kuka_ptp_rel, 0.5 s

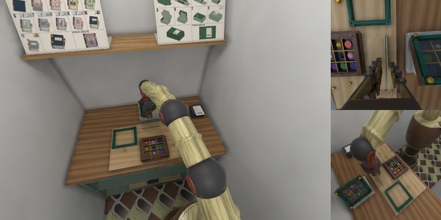R joints -31 54 11 51 0 64 -77, 715 410 189, -1 0 -100, 95 31 -1, 20. Torso joints 338. Base. Camera 60 207 988, 67 8 -74, 12 -99 0

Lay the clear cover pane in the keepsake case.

PTP_REL {A1 0.00, A2 0.96, A3 0.79, A4 0.05, A5 0.00, A6 -1.82, A7 -0.01}
